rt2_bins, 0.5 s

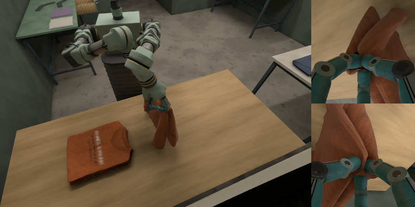R 456 146 367, -10 36 -93, -24 90 38, 4, tips 0 -12 145, 2 4 146, -13 3 143. L 682 204 369, 12 33 -94, 31 -91 -28, 3, tips 0 6 145, 6 -6 147, -12 -6 143. Base. Camera 1054 148 893, -61 4 -79, 10 100 -2

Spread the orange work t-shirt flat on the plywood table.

0 128 127 128 128 128 128 208 128 128 128 128 128 128 128 128 128 129 127 128 128 128 128 204 128 128 128 128 128 128 128 128 128 160 74 128
